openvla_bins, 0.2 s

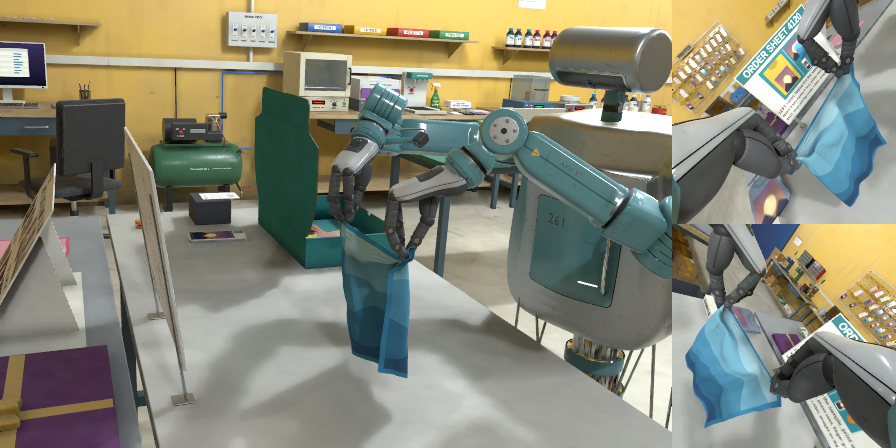R 18 -16 1160, -12 98 15, -56 6 -82, 0, tips 15 38 125, 21 46 124, 4 48 126. L 102 35 1020, -18 95 25, 98 15 13, 0, tips 16 -36 125, 22 -49 125, 4 -47 126. Base. Camera 568, 5 -96 -27

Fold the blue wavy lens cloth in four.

122 129 125 128 128 128 0 128 128 128 128 128 128 128 128 128 122 133 126 128 128 128 0 128 128 128 128 128 128 128 128 128 128 128 128
